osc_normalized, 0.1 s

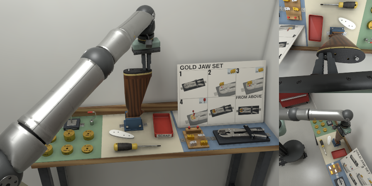R 636 -416 310, 5 -3 -100, -12 99 -4, 8. Camera -435 -286 821, 86 -8 -51, -10 -100 -1

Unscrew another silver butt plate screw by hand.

[0.000, 0.000, 0.000, -0.014, 0.012, 0.354, 0.91]
